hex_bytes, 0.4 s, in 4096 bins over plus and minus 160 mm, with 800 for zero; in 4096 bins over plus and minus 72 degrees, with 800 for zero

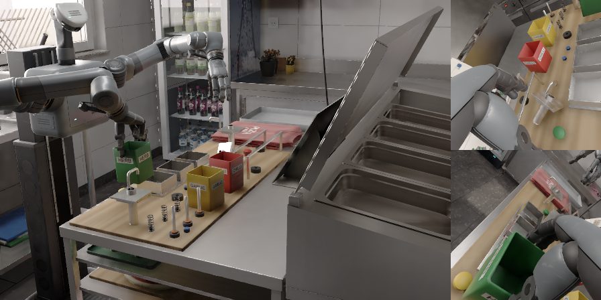R -297 467 1489, 7 100 1, 43 -3 90, 79, tips 17 -1 124, 28 94 125, 6 94 125, -13 42 56. L -45 396 1904, -1 100 0, -26 -1 97, 96, tips 17 13 122, 29 -106 123, 6 -107 125, -18 -107 121. Base. Camera 649, -1 31 95, 100 2 0

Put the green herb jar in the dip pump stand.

75DBC27987D87D183353F800800800800800800800800800800800800800800800800800800000800800800800800800800800800800800800800800800
